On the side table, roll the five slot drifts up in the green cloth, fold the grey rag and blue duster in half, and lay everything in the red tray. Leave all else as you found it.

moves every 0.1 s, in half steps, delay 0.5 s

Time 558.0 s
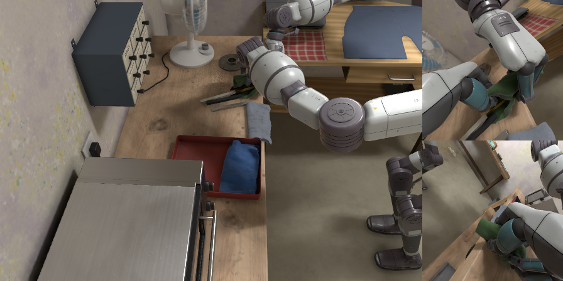C548 R546745555466594496513501401007t521542653i530565654m506575655e652688640 L526743557493600501503501400000t522449651i529432654m506433653e578683428

R489506516499500496500e492496498 L489504516501500498500
R489508516499500496500 L489504518499500498500
R488510515499500496500 L488504515499500498500
R486512513502500494500 L486502515501500498500
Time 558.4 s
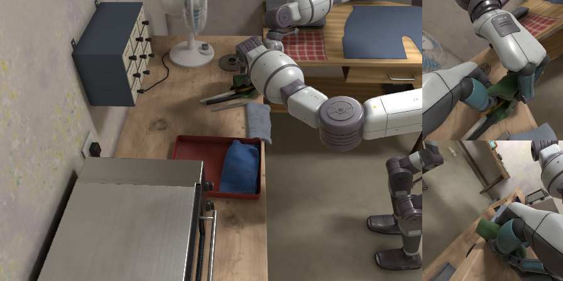C548 R545746557467594497514501401007t521542653i530565654m506575654e652688640 L526743558494600500503500400000t522449651i529432654m506433653e578683431

R482510512502500494500 L485504510501500496500
R481510507501500496500 L481504507
R479510507501500496500 L480506505501500498500
R484508506501500496500 L482504505501500498500
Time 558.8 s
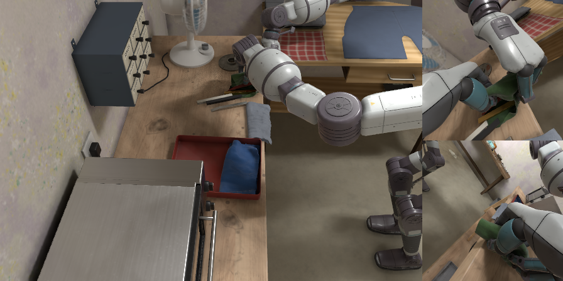C548 R543747560470595496514500401007t521542653i530565654m506575654e650688639 L524744561496600499503499400000t522449651i529432654m506433653e578683437

R486506505501500496500 L486504505
R489506503 L491502504499500498500
R491504502 L491502502
hold
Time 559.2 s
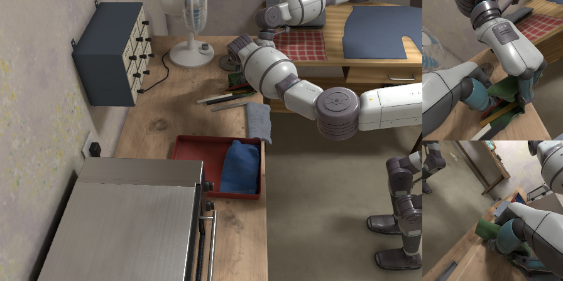C548 R539750562473596496514500401007t521542653i530565654m506575654e646689636 L520745564498600500503500400000t522449651i529432654m506433653e579684442

hold
hold
R499498504502500494500
R497496510503500490500t500494501i500508502m500506501
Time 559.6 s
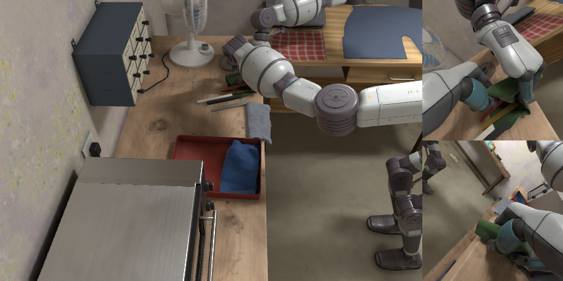C548 R537751563476597497514500401007t521542653i530565654m506574654e644690635 L518746564500600499503499400000t522449651i529432654m506433653e579684446

R495494509t500482501i500521502m500517501 L500500500
R498494508t500475500i500532501m500523500
R498492506i500522499m500517499
R500492506t500489499i500516498m500511499
